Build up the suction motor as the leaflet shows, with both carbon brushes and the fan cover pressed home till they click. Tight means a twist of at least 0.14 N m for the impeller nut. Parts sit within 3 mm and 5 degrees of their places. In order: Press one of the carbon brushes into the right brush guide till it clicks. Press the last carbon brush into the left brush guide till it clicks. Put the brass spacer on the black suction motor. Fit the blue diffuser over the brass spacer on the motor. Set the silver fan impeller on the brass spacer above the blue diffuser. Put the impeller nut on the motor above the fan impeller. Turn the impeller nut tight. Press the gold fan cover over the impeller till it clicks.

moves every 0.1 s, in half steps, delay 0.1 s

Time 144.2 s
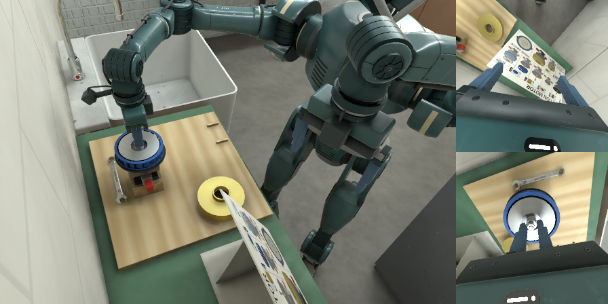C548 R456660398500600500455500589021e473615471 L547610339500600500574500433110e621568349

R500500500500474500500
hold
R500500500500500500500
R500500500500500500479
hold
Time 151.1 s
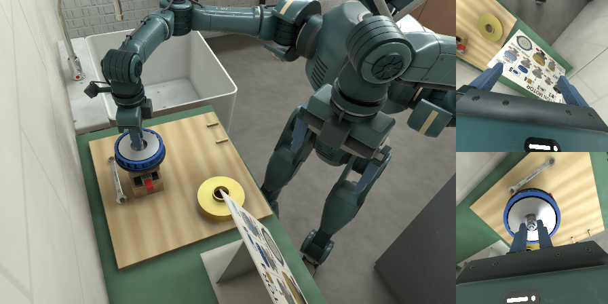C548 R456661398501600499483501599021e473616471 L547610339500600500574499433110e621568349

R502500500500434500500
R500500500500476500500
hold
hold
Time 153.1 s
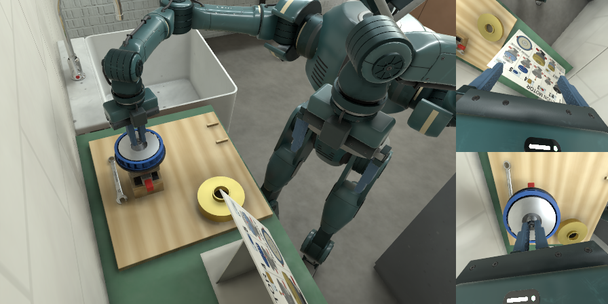C548 R456661398501600498587500549012e473615471 L547610339500600500574499433110e621567349

R500500502503612497500
R500502502503612497500
R500502502502612499500e500496498
R500502502502612499500
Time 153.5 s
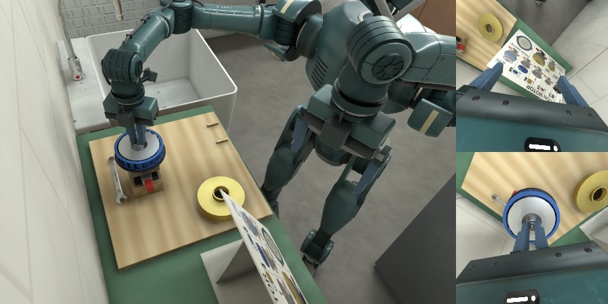C548 R456661398501600499592499462012e473614471 L547610339500600500574499433110e621568349

R500502502502612499500
R500500502502610499500
R500500502502610499500e500494498
R500502502502610499500
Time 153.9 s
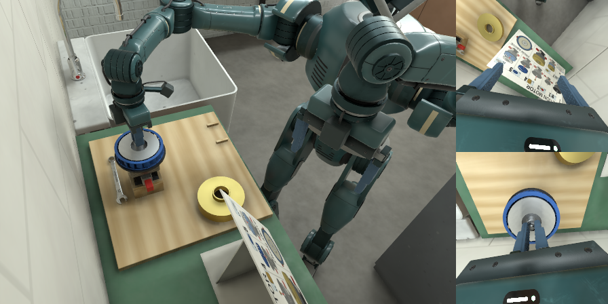C548 R456661398501600499545499411012e473615471 L547610339500600500574500433110e621568349

R500502502502614499500
R500500502502612499500e500494498
R500500502502612499500
R500502502502610499500
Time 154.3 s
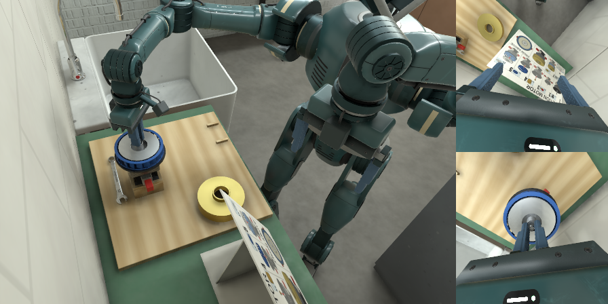C548 R456661398501600499467499406012e473614471 L547610339500600500574499433110e621568349

R500502502502610499500
R500500502502612499500e500492498
R500500502502604499500
R500500502502566500500
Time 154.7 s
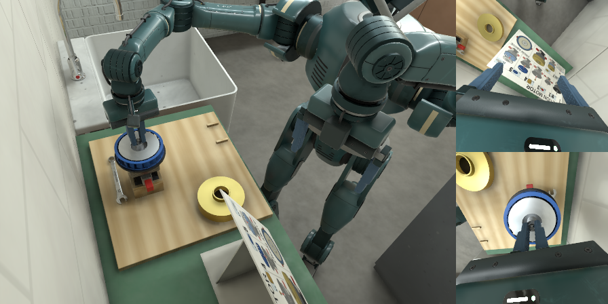C548 R456661398501600499409500458012e473613471 L547610339500600500574499433110e621568349

R500500502502526500500
hold
hold
R500500502500498500510
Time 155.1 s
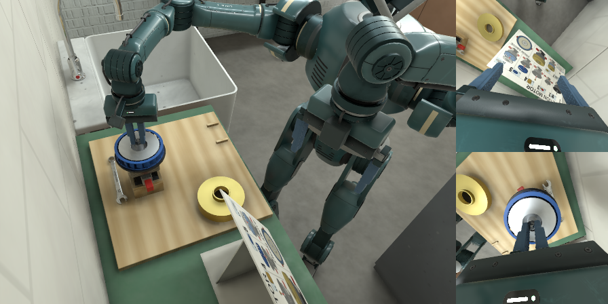C548 R456661398501600499401501487012e474613471 L547610339500600500574499433110e621568349

R500500502500498500509
R500500500
hold
R500500498500492500500
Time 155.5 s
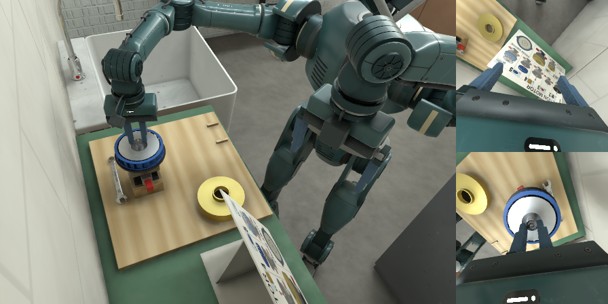C548 R456661398501600499401501487021e473613472 L547610340500600500574499433110e621568349

R500500498500456500500
R500500500500414500500
R500500500500392500500e500500498
R500498500498390501500
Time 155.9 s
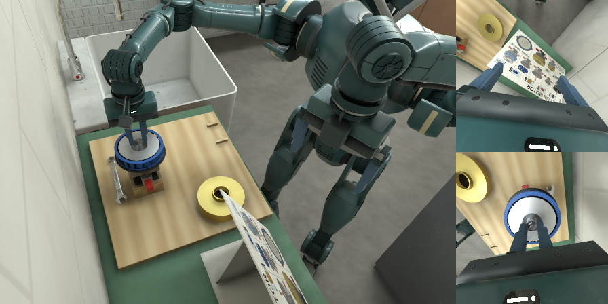C548 R456661398501600499410501457021e473613471 L547610339500600500574499433110e621568349

R500498498498390501500
R500500500498390500500
R500500500500388500500e500500498
R500500500498388501500
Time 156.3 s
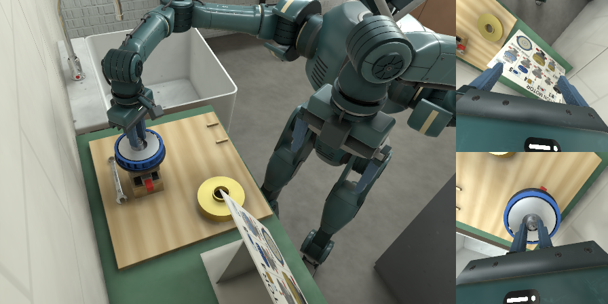C548 R456661398501600499468499405021e473614471 L547610339500600500574499433110e621568349

R500500498498388501500
R500500500500390500500e500502498
R500500500500390500500
R500500500498390500500
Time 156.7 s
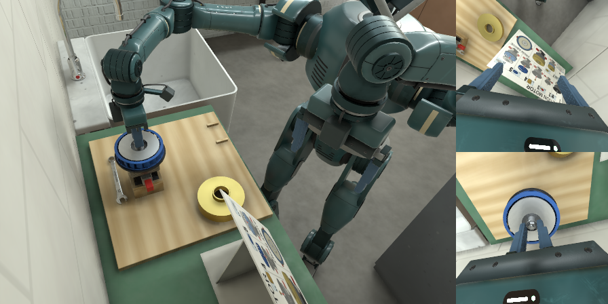C548 R456661398501600499547499412021e473614471 L547610339500600500574499433110e621568349

R500500500498388501500e500498500
R500500502500390502500
R500498500500388502500
R500500500498390500500
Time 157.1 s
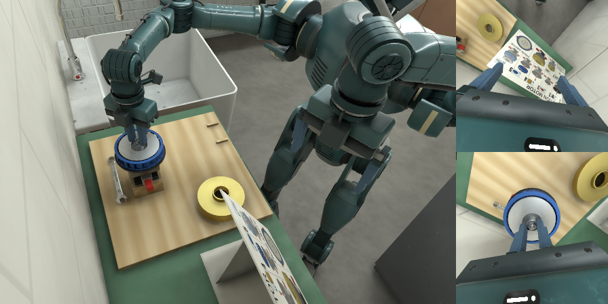C548 R456661398501600499596499472021e473614471 L547610339500600500574499433110e621568349

R500502500498390500500e500498500
R500502500498388501500
R500498500498390501500
R500500500500388502500
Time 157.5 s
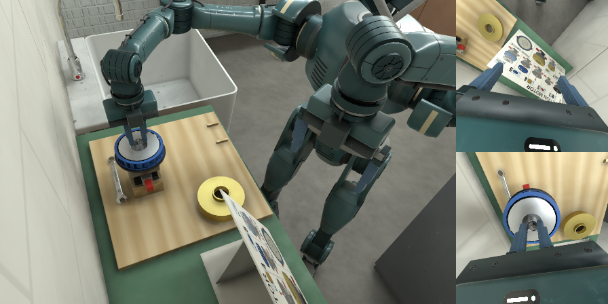C548 R456661398501600499587500550021e473615471 L547610339500600500574499433110e621568349

R500500500500390502500
R500500500500388500500e500498498
R500500500498388500500
R500500500498388500500
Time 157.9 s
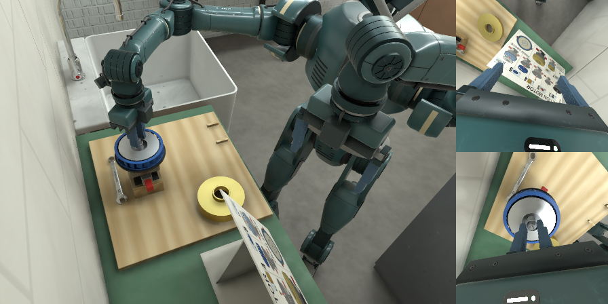C548 R456661398501600500524500597021e473616471 L547610339500600500574499433110e621568349

R500500500498390501500
R500500500498398501500e500498502
R500500500500434500500
R500500500500474500500
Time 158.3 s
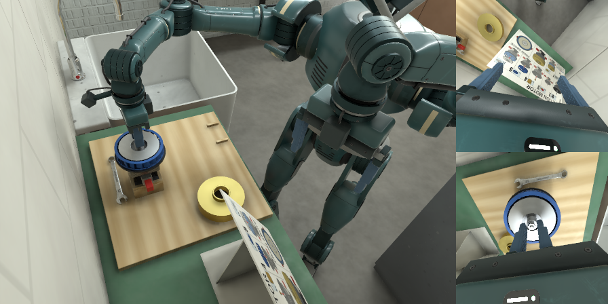C548 R456661398501600499448501586021e473616471 L547610339500600500574499433110e621568349

hold
hold
R500500500500500500479
hold
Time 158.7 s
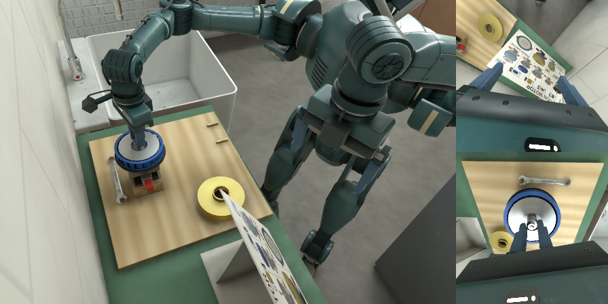C548 R456661398501600499439501579021e473616471 L547610339500600500574499433110e621568349

hold
hold
R500500500500508500500
R498500500500546500500
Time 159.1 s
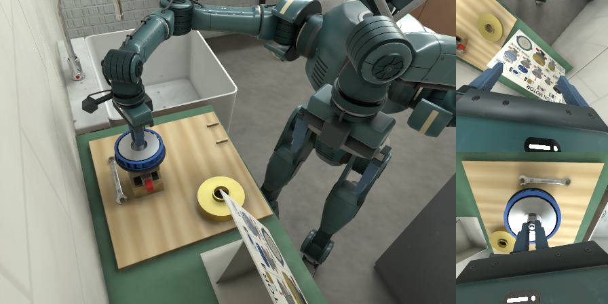C548 R456661398501600499439501579012e473616471 L547610339500600500574499433110e621568349

R498500500500586500500
R498500501502606500500e500498500
R500500502502610500500
R500500502502612499500e500490498
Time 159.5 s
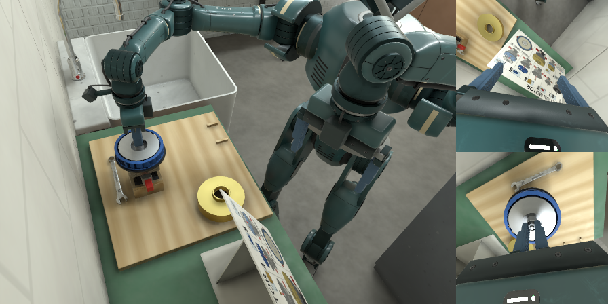C548 R456661398501600499485501599012e473616471 L547610339500600500574499433110e621567349

R498500501502612499500
R498500501502612499500
R500500502502610500500
R500500502502612499500
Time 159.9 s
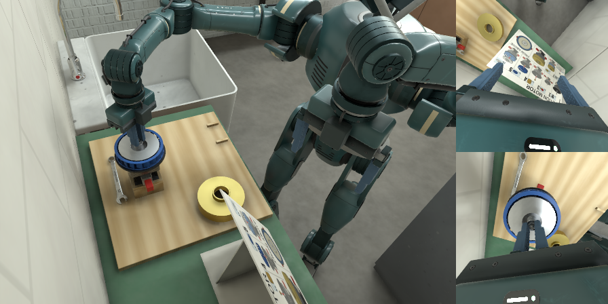C548 R456661398501600499569500573012e473615471 L547610339500600500574500433110e621568349

R500500502502610499500e500494498
R500500502502610499500
R500500502502612499500
R500500502502610499500
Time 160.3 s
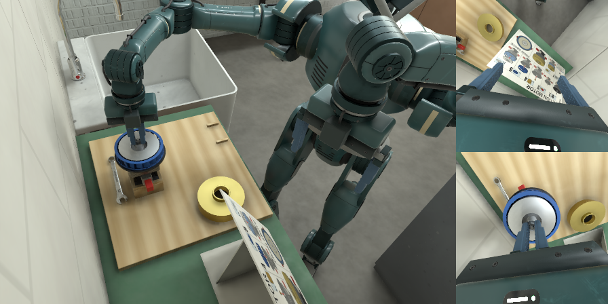C548 R456661398500600499599500511012e473615471 L547610339500600500574499433110e621568349

R500500502502612499500e500496498
R500500502502610499500
R500500502502612499500
R500500502502612499500e501494502
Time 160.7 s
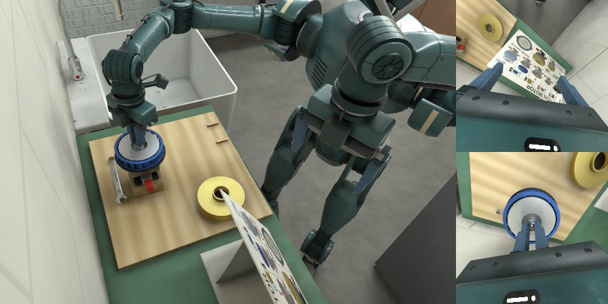C548 R456661398500600499570499429012e473615471 L547610339500600500574499433110e621567349

R500500502500606498500
R500500500500468500500
hold
hold
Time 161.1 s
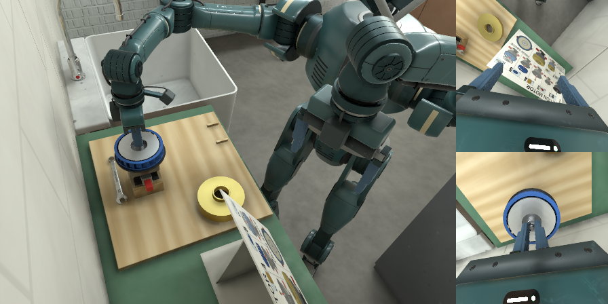C548 R456661398501600499538499408012e473614471 L547610339500600500574499433110e621568349

hold
hold
R500500502500498500540
R500500502500498500540
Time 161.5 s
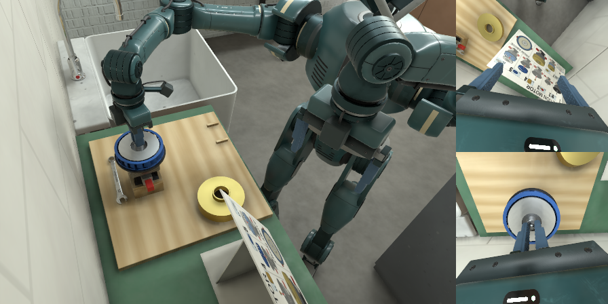C548 R456661398501600500557499418012e473615471 L547610339500600500574500433110e621568349

R500500500500500500540
R500500498500500500539
hold
hold
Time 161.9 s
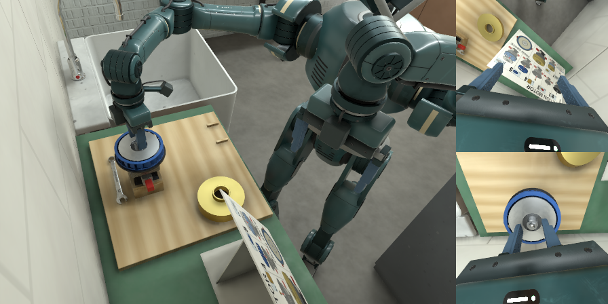C548 R456661398501600500558499418043e473615471 L547610339500600500574499433110e621568349

hold
hold
R500494500
R500476500
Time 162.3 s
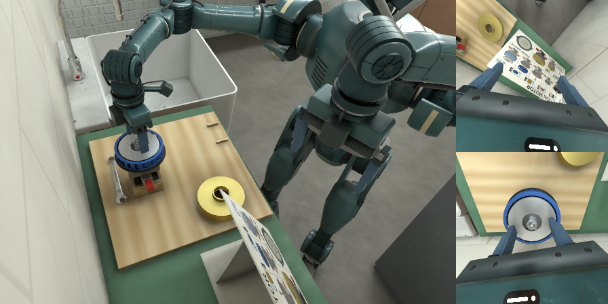C548 R456661398501600500558499418064e473615471 L547610339500600500574499433110e621568349

R502464500
R509466498
R524476495
R548486489
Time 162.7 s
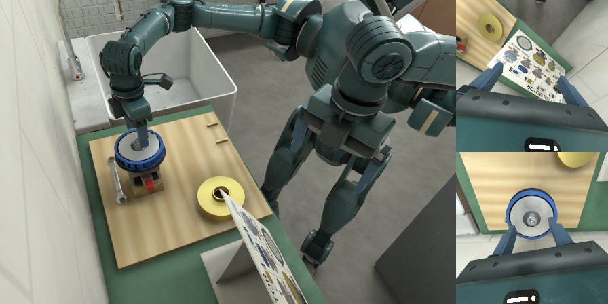C548 R456655398501600500558499418064e474613470 L547610339500600500574499433110e621568349

R574496483501500502500
R596502476
R607514474
R607534474e504504476
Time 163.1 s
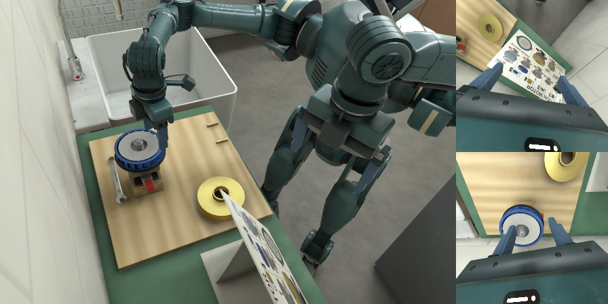C548 R471654394499600500558501418064e474612468 L547610339500600500574499433110e621568349

R596554476
R585572479
R576586481
R570590484
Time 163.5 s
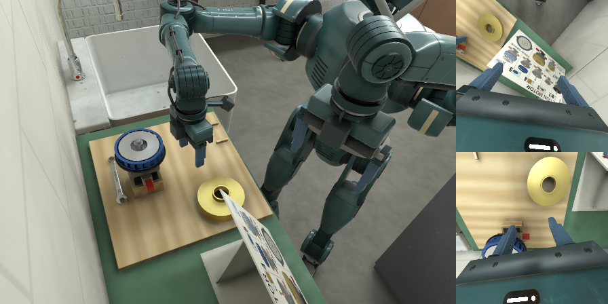C548 R491664389499600500558501418064e475615462 L547610339500600500574499433110e621567349

R561582486
R552570490
R541554491
R530540493
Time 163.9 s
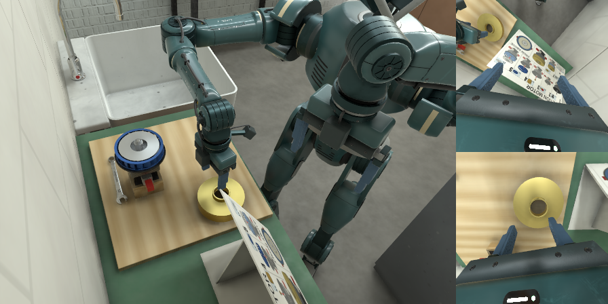C548 R504681386500600500558500418064e476623456 L547610339500600500574499433110e621567349

R520526494e506504485
Re501496496
hold
hold
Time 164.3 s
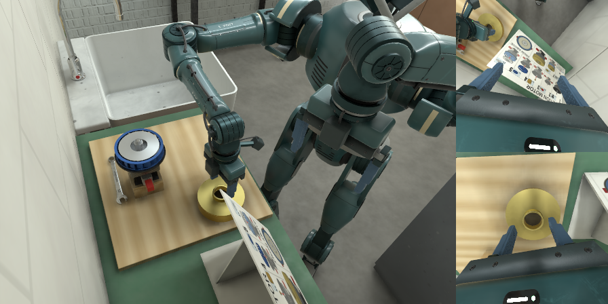C548 R509687385500600500558500418064e477625453 L547610339500600500574499433110e621568349

hold
R500500500
R500502500
R500514498
R500530498500502502500
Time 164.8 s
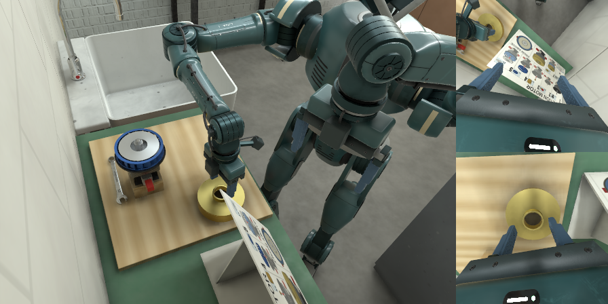C548 R509687385500600500558500418064e477625453 L547610339500600500574499433110e621568349

R500538498
R500536500
R500524500
hold
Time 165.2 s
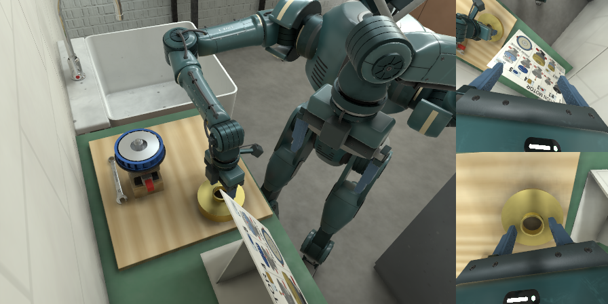C548 R509694385499600500557500418064e478628452 L547610339500600500574499433110e621568349

hold
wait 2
R500500500500500500460
R500500500500500500460
R500500500500500500460
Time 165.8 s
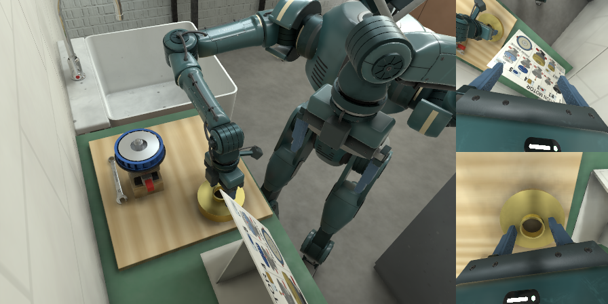C548 R509695385499600500557500418064e478629452 L547610339500600500574499433110e621568349

R500500500500500500460
R500500500502500500490
R500500500502500500490
R500498500500500500490
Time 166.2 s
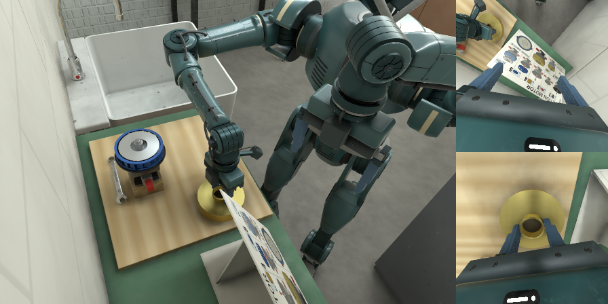C548 R509695385499600500557500418046e478629452 L547610339500600500574499433110e621568349

R500480500
R500454500
R498424500
R494402501
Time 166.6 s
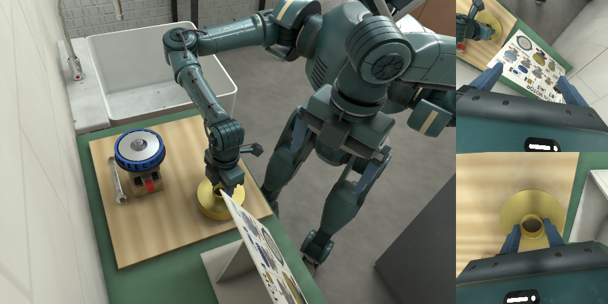C548 R509691385499600500557500418046e478627452 L547610339500600500574499433110e621568349

R474390504500500498500e494446517
R453390509e494442523
R433392513
R424400517
